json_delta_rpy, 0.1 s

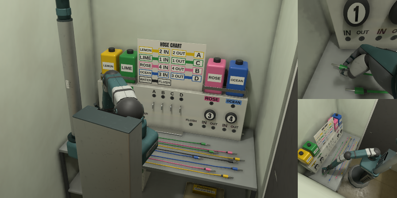R 537 528 46, -12 66 -74, 97 -8 -23, 6, tips 16 27 124, 17 53 125, 6 44 63. Base. Camera -812 -524 1072, 80 40 -45, 45 -89 1

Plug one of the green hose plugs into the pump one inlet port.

{"arm": {"position": {"x": 3.3, "y": -0.3, "z": 3.0}, "rotation": {"roll": 1.2, "pitch": 2.3, "yaw": -3.1}, "grip": 0.00}}
